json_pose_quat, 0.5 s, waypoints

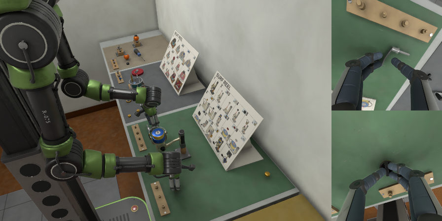R 367 -171 811, 0 0 -100, -34 -94 0, 4, tips 0 -10 145, 12 11 146, -12 12 146. L 373 207 836, -1 0 -100, -24 97 0, 19, tips 0 19 146, 12 -18 147, -12 -18 147. Base. Camera 217 -796 1725, 18 76 -62, 94 -31 -10
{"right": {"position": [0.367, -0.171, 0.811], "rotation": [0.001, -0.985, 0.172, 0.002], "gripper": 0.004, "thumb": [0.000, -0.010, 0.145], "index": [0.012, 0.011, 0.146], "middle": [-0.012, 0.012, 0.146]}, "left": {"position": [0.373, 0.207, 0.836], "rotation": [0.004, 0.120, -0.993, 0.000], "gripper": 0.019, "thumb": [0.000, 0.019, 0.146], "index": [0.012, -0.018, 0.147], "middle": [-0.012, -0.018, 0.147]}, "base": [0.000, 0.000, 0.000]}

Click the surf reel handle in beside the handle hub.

{"right": {"gripper": 0.000, "thumb": [0.000, -0.003, 0.142], "index": [0.012, 0.006, 0.144], "middle": [-0.012, 0.007, 0.144]}, "left": {"rotation": [0.003, -0.113, -0.994, -0.001], "gripper": 0.020}}
